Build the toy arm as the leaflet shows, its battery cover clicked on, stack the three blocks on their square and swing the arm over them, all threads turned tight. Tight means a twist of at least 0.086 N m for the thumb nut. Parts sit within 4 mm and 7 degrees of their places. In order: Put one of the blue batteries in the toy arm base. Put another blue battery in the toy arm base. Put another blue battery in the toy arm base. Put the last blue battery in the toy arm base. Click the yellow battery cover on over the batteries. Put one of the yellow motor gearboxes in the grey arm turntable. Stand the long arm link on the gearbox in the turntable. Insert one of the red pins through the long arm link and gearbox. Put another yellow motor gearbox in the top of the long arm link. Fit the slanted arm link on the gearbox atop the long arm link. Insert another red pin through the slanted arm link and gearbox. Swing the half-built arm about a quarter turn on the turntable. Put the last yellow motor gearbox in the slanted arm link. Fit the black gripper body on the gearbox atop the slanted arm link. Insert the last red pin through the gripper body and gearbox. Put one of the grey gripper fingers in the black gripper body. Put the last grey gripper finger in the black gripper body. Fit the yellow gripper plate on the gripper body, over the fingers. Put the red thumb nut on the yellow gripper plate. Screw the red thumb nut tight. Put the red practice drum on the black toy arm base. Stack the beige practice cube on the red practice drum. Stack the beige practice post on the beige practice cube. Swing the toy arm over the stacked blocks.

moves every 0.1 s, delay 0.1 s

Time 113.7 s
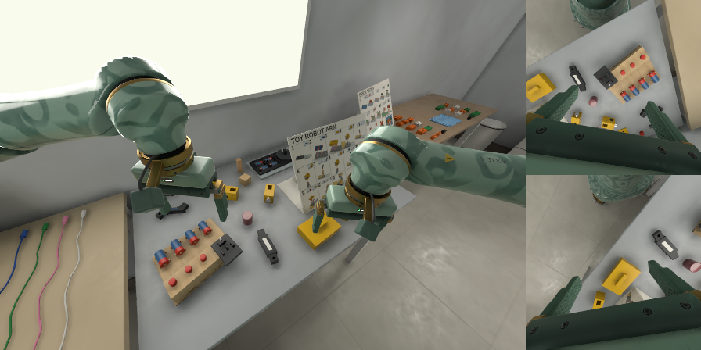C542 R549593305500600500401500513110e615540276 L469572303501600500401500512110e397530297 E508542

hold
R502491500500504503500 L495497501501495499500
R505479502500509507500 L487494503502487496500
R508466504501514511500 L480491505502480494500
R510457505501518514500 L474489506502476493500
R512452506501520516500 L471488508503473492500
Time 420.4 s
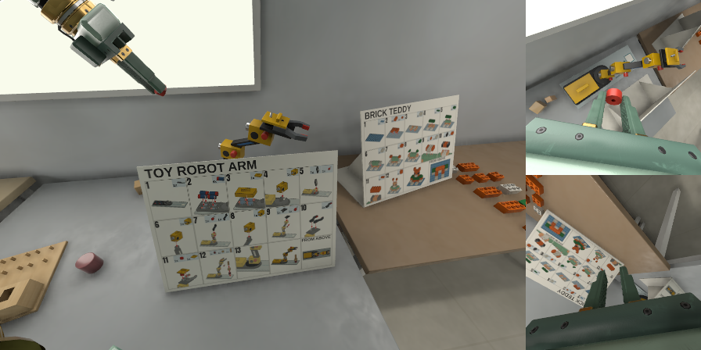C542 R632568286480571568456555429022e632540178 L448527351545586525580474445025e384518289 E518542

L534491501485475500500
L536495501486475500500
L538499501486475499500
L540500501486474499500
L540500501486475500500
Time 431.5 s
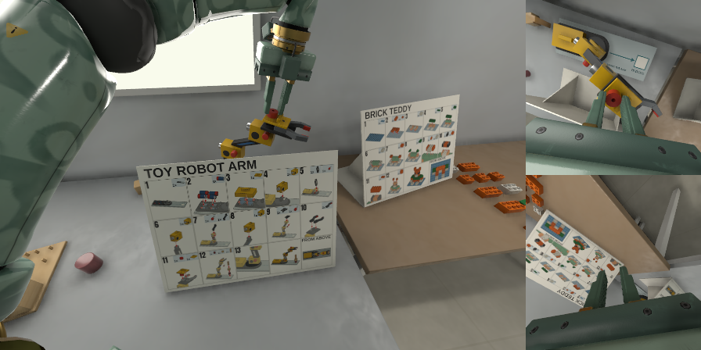C542 R632568286480571568456555429022e632540177 L508542356482598504598517513024e463499308 E518542

L500499499490553502500
L499499499490553502500
L499500499490553502500
L500500500490553502500
L500499500490552503500
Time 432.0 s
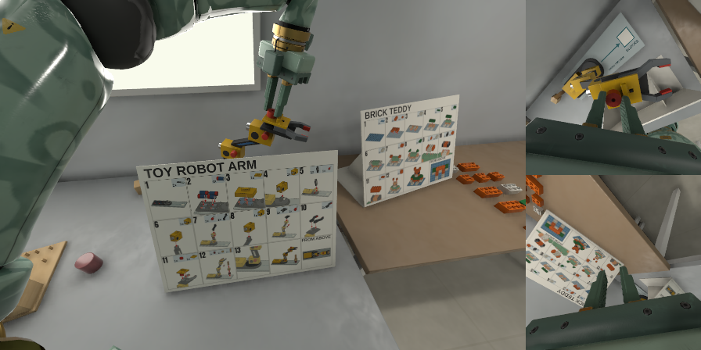C542 R632568286480571568456555429022e632540177 L508542355482598504560514421024e463498307 E518542

L499499500490553503500
L499499499490554502500
L499499499490553502500
L499499500490552503500
L500499500490553503500
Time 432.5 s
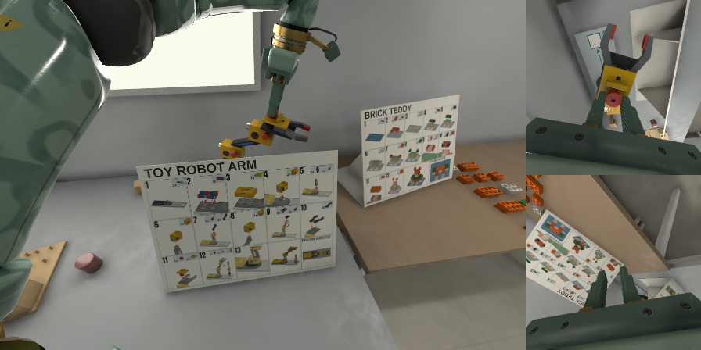C542 R632568286480571568456555429022e632540177 L508542355481598505464498407024e464497306 E518542

L500500499489553502500
L499499499489553502500
L499499500491549502500
L500499500495530502500
L500500499498511501500
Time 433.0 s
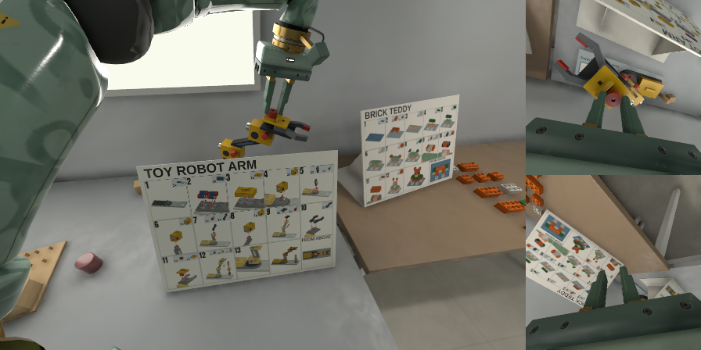C542 R632568286480571568456555429022e632540177 L508542356482598505403483480024e464497306 E518542

hold
hold
hold
hold
L499499500500500500519
hold
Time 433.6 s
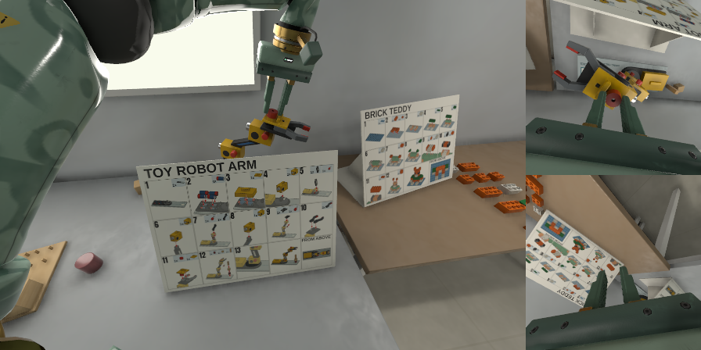C542 R632568286480571568456555429022e632540177 L508542356481598505402482490024e464497306 E518542

hold
hold
L500498499502488500500
L501496499506466499500
L501495499509451498500
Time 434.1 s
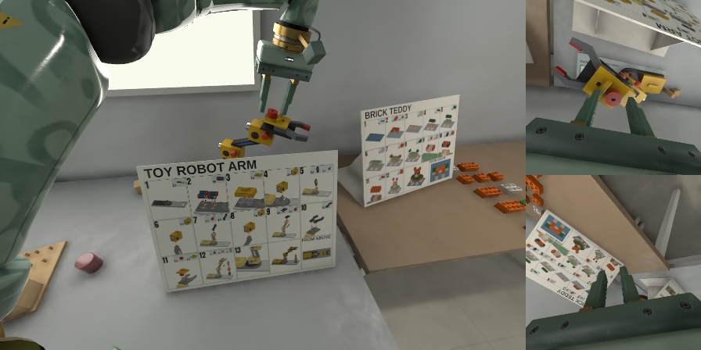C542 R632568286480571568456555429022e632540177 L508542356481598505405483476043e464497306 E518542

L500497499511447498500
L499499499511447498500
L499499499510447497500
L500500499510447497500
L500500500510447498500
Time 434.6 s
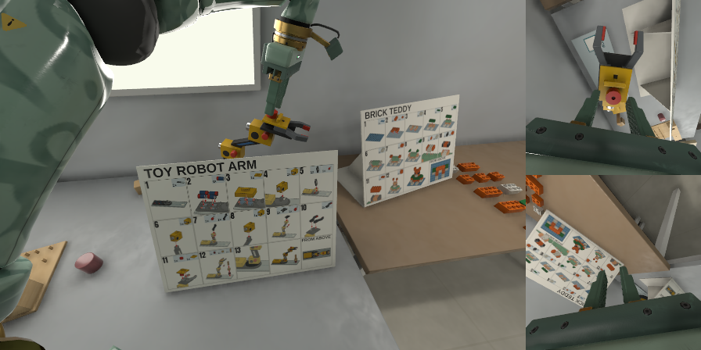C542 R632568286480571568456555429022e632540177 L508541355481598504471498404043e465497306 E518542

L500499500510448498500
L500499499511447498500
L499499499511447498500
L499499499510447497500
L500500499510447497500
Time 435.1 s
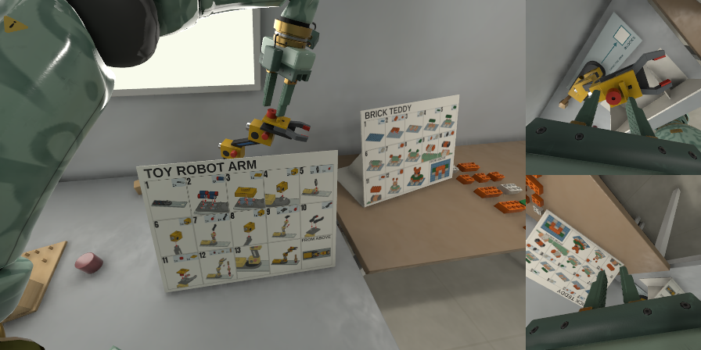C542 R632568286480571568456555429022e632540177 L508541355482598504566515426043e465498306 E518542

L500500500510446498500
L500499500510446498500
L500499499510448498500
L499500499510448498500
L499500500510447498500
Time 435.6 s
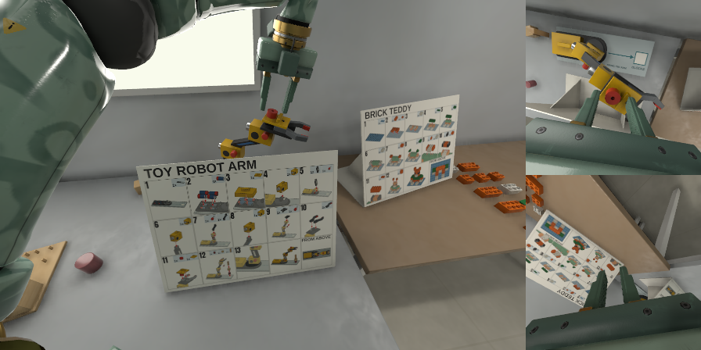C542 R632568286480571568456555429022e632540177 L509541355483598504597516520043e464498307 E518542

L500499500511446498500e497504503
L500499499510447498500
L500500499510447497500
L500500500510447497500
L499501500510447498500
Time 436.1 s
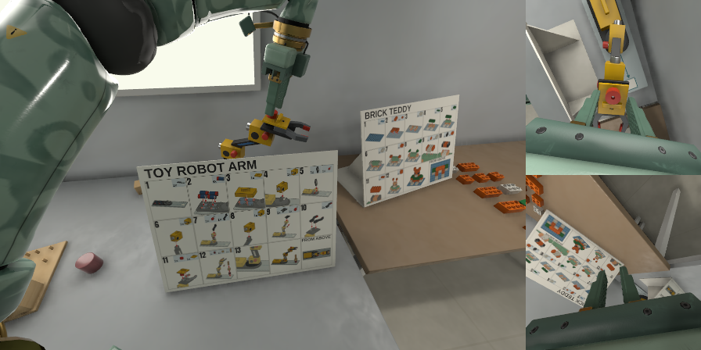C542 R632568286480571568456555429022e632540177 L509541356483598505532501595043e463500308 E518542

L498503500510447498500
L499504499508459498500
L499502499504480499500
hold
hold
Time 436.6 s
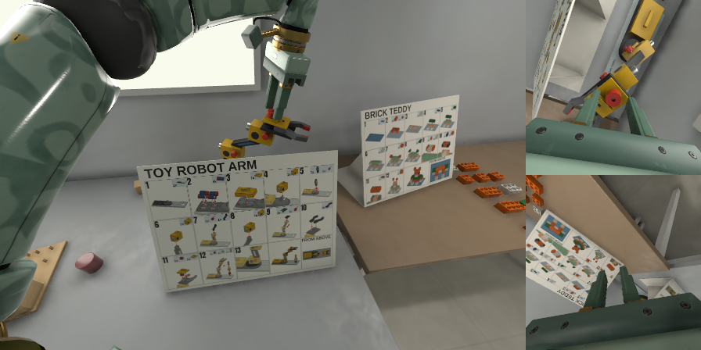C542 R632568286480571568456555429022e632540177 L508542356482598506465488593043e461501309 E518542

L499498499
hold
hold
L500499499500500501500
hold
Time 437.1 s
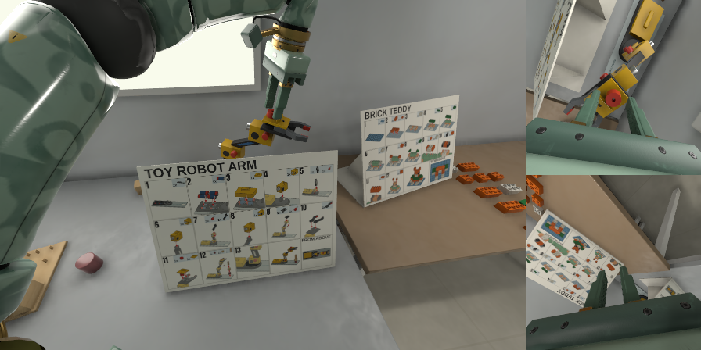C542 R632568286480571568456555429022e632540177 L508542355482598506465488593043e461501309 E518542

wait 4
L499500499
hold
hold
L500499499
hold
L500499499501500500497
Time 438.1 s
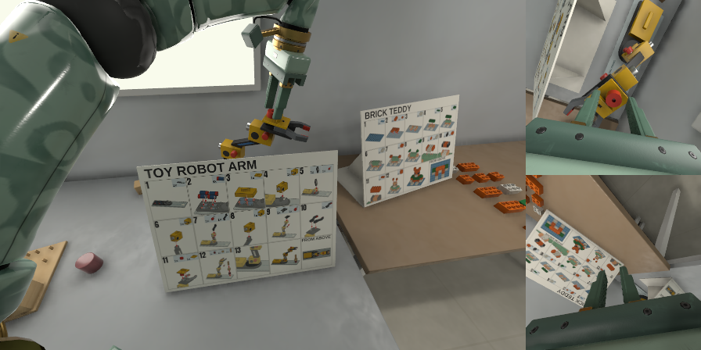C542 R632568286480571568456555429022e632540177 L508542355482598506465488593043e462501309 E518542

hold
hold
L499499500500500500497
hold
L500500499500500500497
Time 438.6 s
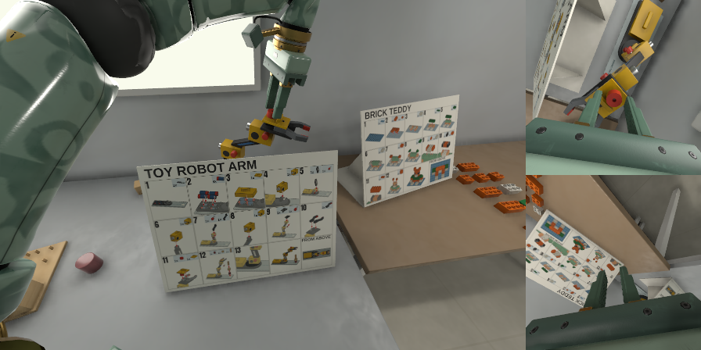C542 R632568286480571568456555429022e632540177 L508542355481598506465487593037e461501309 E518542

L500500499
L500499500500500500497
L499499500
L499500499500500500497
hold
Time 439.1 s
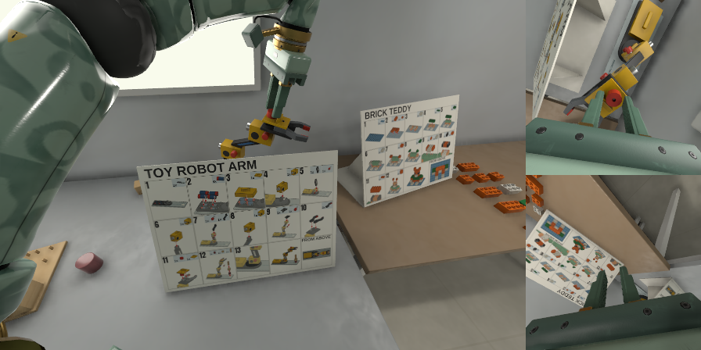C542 R632568286480571568456555429022e632540177 L508542355481598506465488593031e461501309 E518542

L500499500500500499497
hold
L500499499500500500497
hold
hold
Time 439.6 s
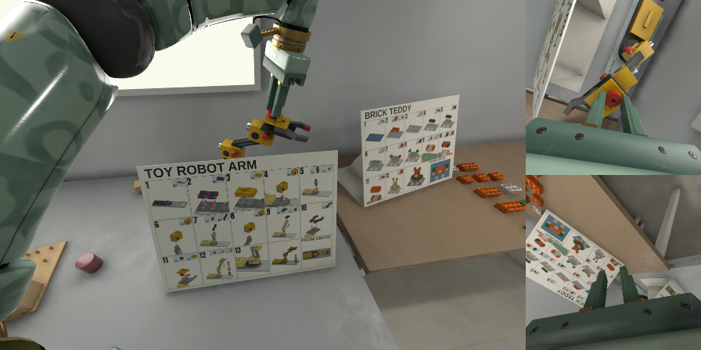C542 R632568286480571568456555429022e632540177 L508542355482598506465488593025e461501309 E518542

L499499499500500500497
hold
hold
hold
L500499500495523501500
L500499500491546502500
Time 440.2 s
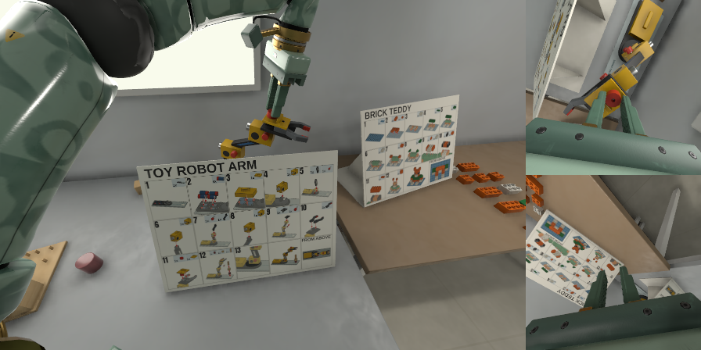C542 R632568286480571568456555429022e632540177 L508542355482598506470489595025e461501309 E518542

L500499499490553503500
L500499499490553503500
L500499499490553502500
L500499499489553502500
L499499499489553503500
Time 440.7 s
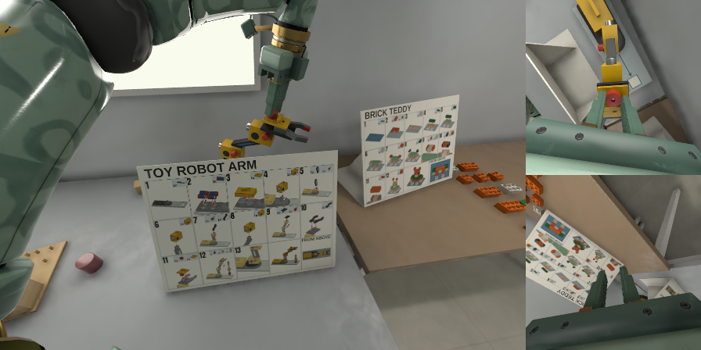C542 R632568286480571568456555429022e632540177 L508542355483598505564507576025e461500308 E518542

L500499499490554503500
L500499499490553502500
L499499499490554502500
L499499499490553503500
L500499500490554503500
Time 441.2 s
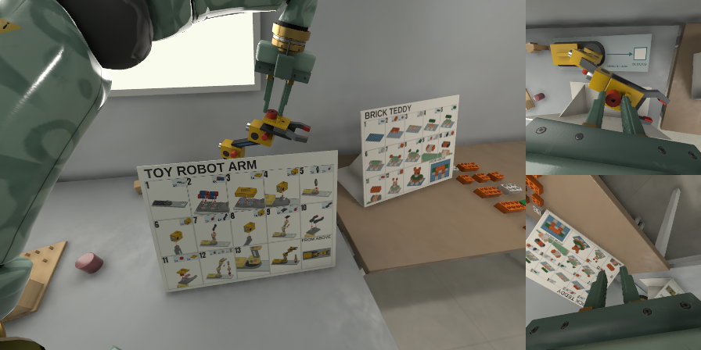C542 R632568286480571568456555429022e632540177 L508542355482598504597518482025e462498307 E518542

L500500500490553503500
L499499499489554503500
L499499499489553503500
L500499500490552502500
L500499500490553502500
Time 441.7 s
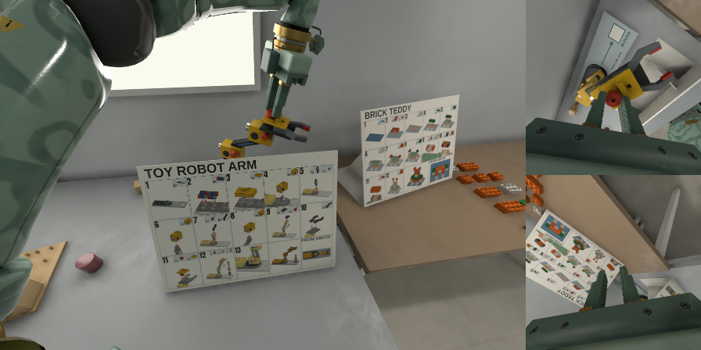C542 R632568286480571568456555429022e632540177 L508542355481598504533511406025e464498306 E518542

L499499499489553503500
L499499499489553503500
L500499500489553502500
L500500500489554502500
L500500499490553503500
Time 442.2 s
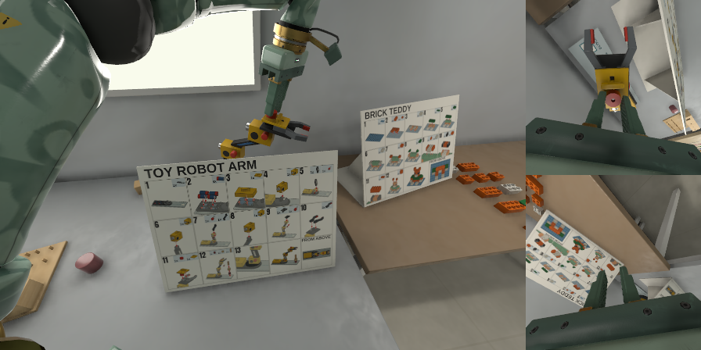C542 R632568286480571568456555429022e632540177 L508542355481598505437491423025e464497306 E518542

L499499499490552503500
L499499499490550503500
L499499500494531502500
hold
L499499499499501500500
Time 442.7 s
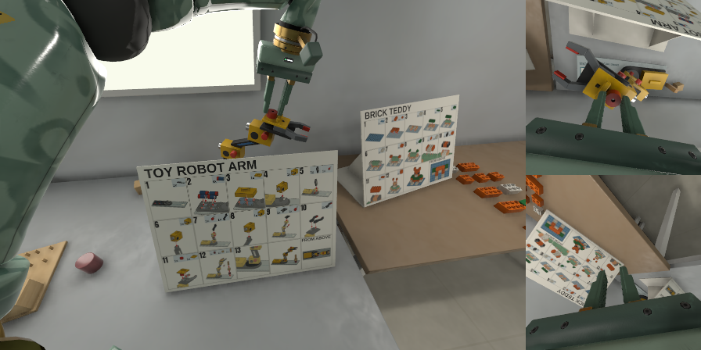C542 R632568286480571568456555429022e632540177 L508542355481598506402481492025e464496306 E518542

hold
hold
L500500499500500500519
hold
hold
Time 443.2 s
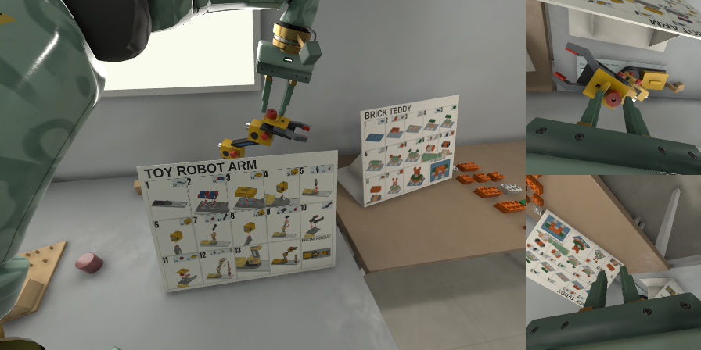C542 R632568286480571568456555429022e632540178 L508542355481598506402482492044e464496306 E518542

hold
L500499500501496500500
L500496500505477499500
L500495499509457498500
L500496499510449498500
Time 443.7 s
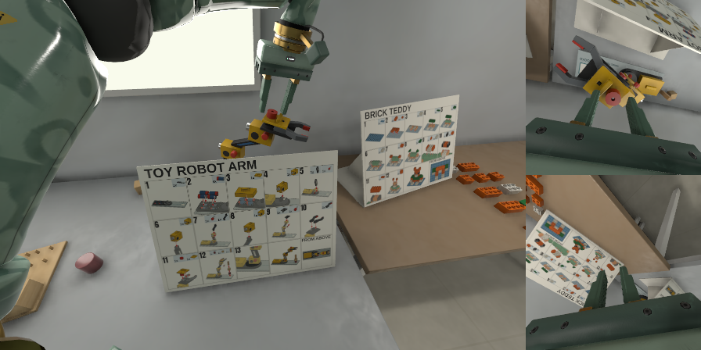C542 R632568286480571568456555429022e632540177 L508541355481598506407483468044e464496305 E518542

L500498499510447497500
L500499499511447497500
L499500499511446498500
L500500499510447497500
L500500499510447497500
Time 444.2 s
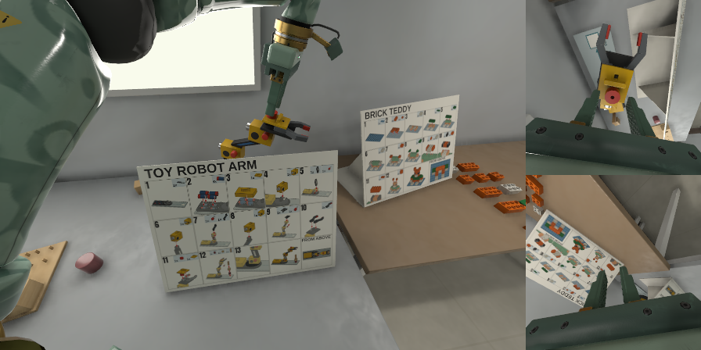C542 R632568286480571568456555429022e632540178 L508541355480598505469499405044e465497305 E518542

L499499500511447497500
L500499500511446498500
L500499499510447498500
L500500499511447497500
L499500500511448497500
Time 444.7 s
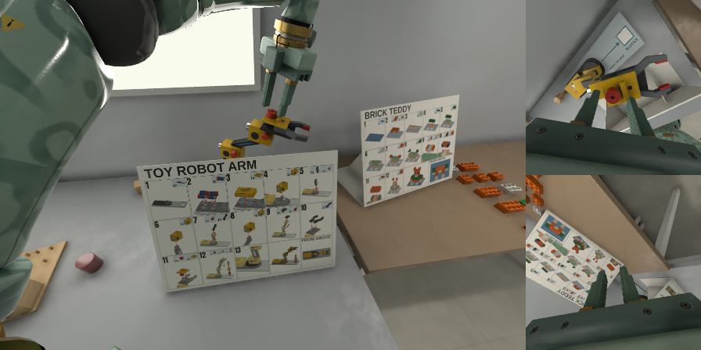C542 R632568286480571568456555429022e632540177 L508541355481598504573517433044e465497306 E518542

L499499500510447497500
L500499500510446497500
L500499499511447498500
L500499499511447498500
L500499499510447497500e498504504
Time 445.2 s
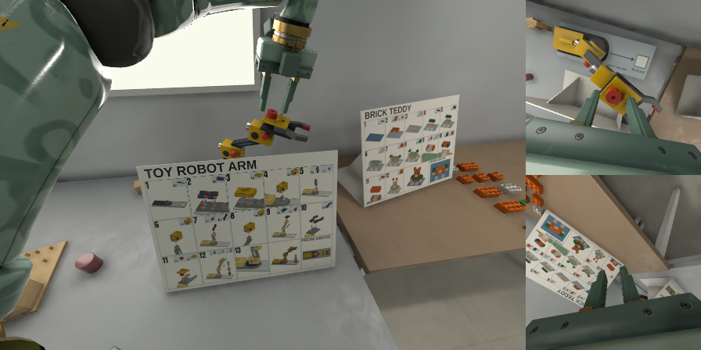C542 R632568286480571568456555429022e632540177 L509541355482598505594516530044e463498307 E518542

L499500500510447497500
L499500500510447498500
L500499499511447498500
L500500499511447497500
L498502500510447497500
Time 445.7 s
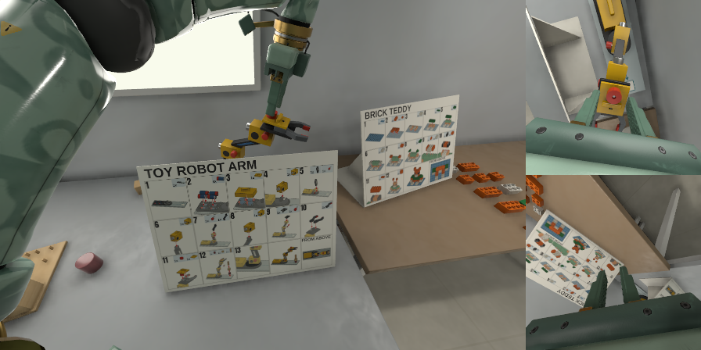C542 R632568286480571568456555429022e632540177 L509541355482598506533500595044e463499308 E518542

L498504500509450497500
L499503499506469499500
L500501499502490500500
hold
hold
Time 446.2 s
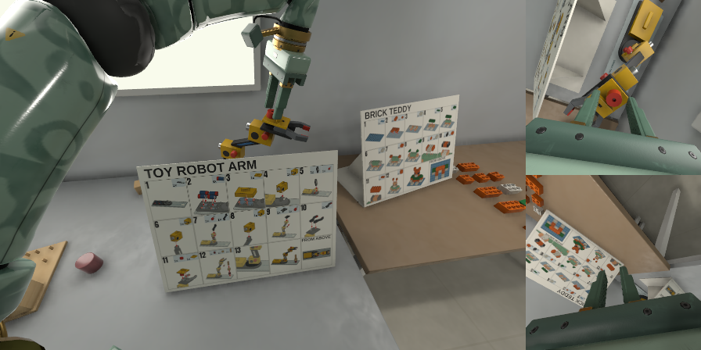C542 R632568286480571568456555429022e632540178 L508542355482598506465488593044e461501309 E518542

L499500500
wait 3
L500500500500500499497
hold
L499499499500500500497
hold
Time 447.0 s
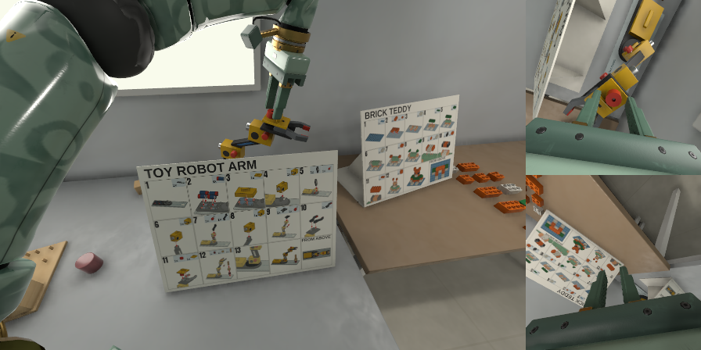C542 R632568286480571568456555429022e632540177 L508542355482598506466488593041e461501309 E518542

L500499500500500500497
hold
L499500499500500500497
L499499499
L500499500500500500497
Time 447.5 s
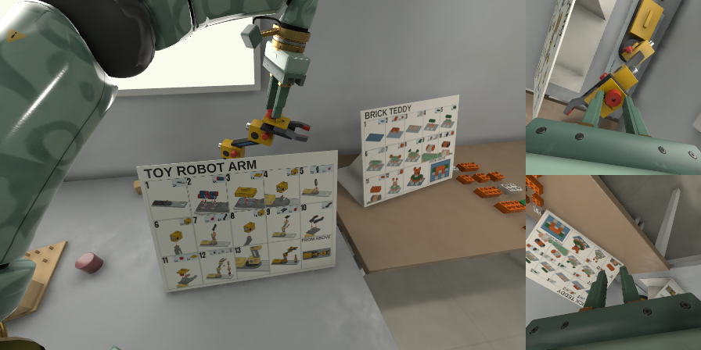C542 R632568286480571568456555429022e632540177 L508542355482598506466488593032e461501309 E518542

hold
L500500499500500500497
L499499499
L499499499500500500497
hold
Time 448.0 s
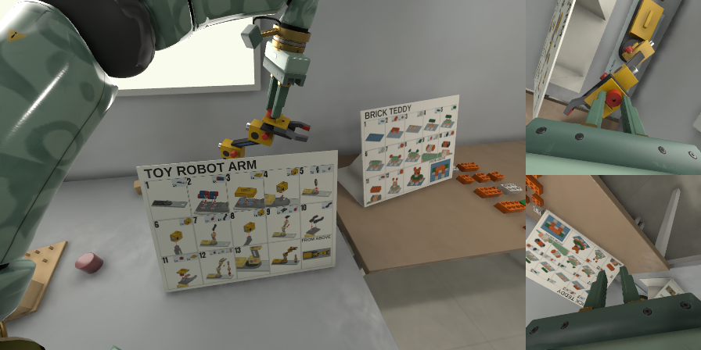C542 R632568286480571568456555429022e632540177 L508542355482598506466488593026e461501309 E518542

L500499500500500500497
hold
hold
hold
L499500499496523501500
